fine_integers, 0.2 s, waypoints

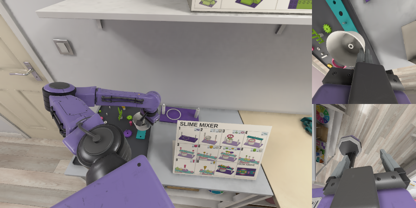R 348 -377 364, 0 0 -100, 0 -100 0, 94. L 294 470 138, -4 13 -99, 24 -96 -14, 4. Base. Head 58 46. Camera 93 68 772, 37 59 -72, 85 -53 0
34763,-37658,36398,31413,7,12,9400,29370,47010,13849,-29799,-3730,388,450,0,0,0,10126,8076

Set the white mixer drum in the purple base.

34752,-37670,36303,31415,6,9,9400,34352,47435,15849,-30032,-468,28,0,-4,-1,-1,10106,8077
